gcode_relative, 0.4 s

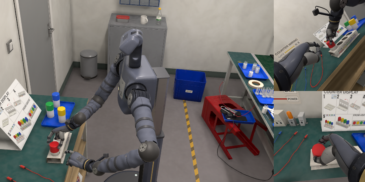R 531 115 107, 33 47 -82, 82 -58 0, 47, tips 15 15 124, 23 77 125, 6 78 126, -11 43 56, -22 42 51. L 440 284 121, 44 -42 -79, -57 54 -61, 0, tips 33 -78 95, 29 -110 121, 5 -40 64, -10 -38 59, -22 -37 54. Base. Camera 428 1483 1342, -22 -82 -53, -97 22 7

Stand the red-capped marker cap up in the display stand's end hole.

T1 G91 G1 X0.6 Y0.8 Z-1.9 A-0.1 B0.3 C0.1 S32.2
